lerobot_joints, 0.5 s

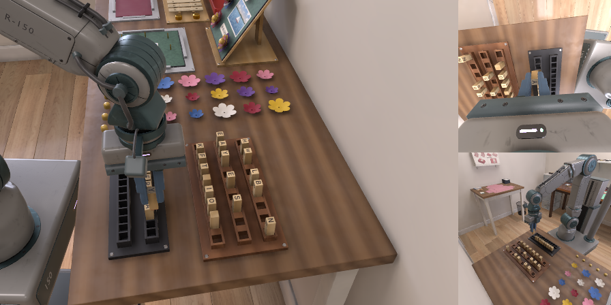R joints 16 -6 8 125 1 60 -109, 383 -43 105, 1 0 -100, -98 -19 -1, 13. Torso joints 316. Camera 495 -490 611, 1 73 -68, 100 1 3
{"j1.pos": 16.2, "j2.pos": -5.6, "j3.pos": 8.2, "j4.pos": 125.2, "j5.pos": 0.7, "j6.pos": 59.7, "j7.pos": -109.3, "grip.pos": 12, "t1.pos": 315.8}

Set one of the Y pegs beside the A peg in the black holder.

{"j1.pos": 15.9, "j2.pos": -3.5, "j3.pos": 8.0, "j4.pos": 131.2, "j5.pos": 0.4, "j6.pos": 51.9, "j7.pos": -109.1, "grip.pos": 0, "t1.pos": 315.8}
